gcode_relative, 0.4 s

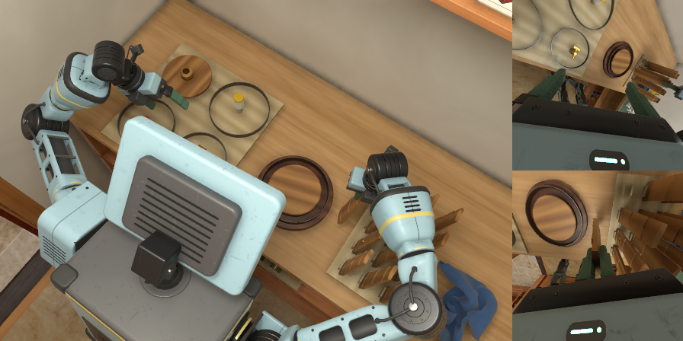R 501 -238 1131, -2 6 -100, 30 -95 -6, 10. L 392 309 1217, 25 -42 -87, 26 -84 48, 110. Base. Camera 22 -234 2292, 30 21 -93, 57 -82 0

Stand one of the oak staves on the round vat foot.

T1 G91 G1 X-35.9 Y91.8 Z0.3 A-0.5 B-0.2 C17.0 S0.0
